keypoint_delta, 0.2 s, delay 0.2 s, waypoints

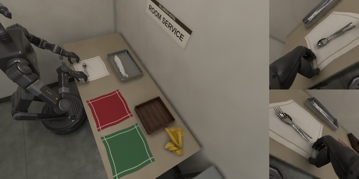R -417 1052 805, 2 100 1, 89 -2 45, 36, tips 15 21 124, 21 73 126, 4 73 125, -12 73 121, -27 75 109. L -533 1050 1022, 2 100 1, -89 2 -45, 37, tips 15 -21 124, 21 -73 126, 4 -73 125, -13 -74 122, -27 -75 110. Base. Camera 1875, 7 82 56, 100 -8 0

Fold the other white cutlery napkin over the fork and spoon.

R507504504498500498506500502t500499500i500500500m500500500r500501500l500500500 L506506504500501498508499502t500500500i500500500m500501500r500500500l499500500 B500500500
